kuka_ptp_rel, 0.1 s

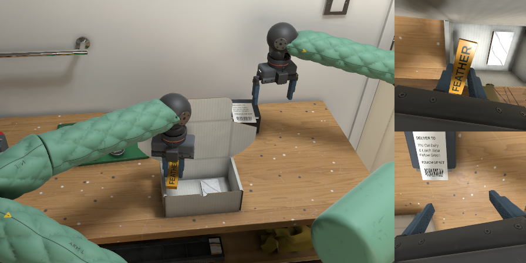R joints 111 39 -93 98 -73 98 -121, 776 -151 185, 0 0 -100, 0 -100 0, 110. L joints 131 54 -116 126 113 -84 46, 592 222 120, 0 0 -100, -34 -94 -1, 29. Torso joints 460. Base. Camera -259 436 952, 75 -25 -62, -29 -96 3

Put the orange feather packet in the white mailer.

R: PTP_REL {A1 -0.05, A2 0.01, A3 -0.03, A4 0.07, A5 -0.05, A6 -0.07, A7 0.04}
L: PTP_REL {A1 -0.26, A2 -2.61, A3 0.23, A4 -0.18, A5 0.47, A6 1.63, A7 4.58}
L: GRIP(25.3)
SET_torso({t1 1.2})
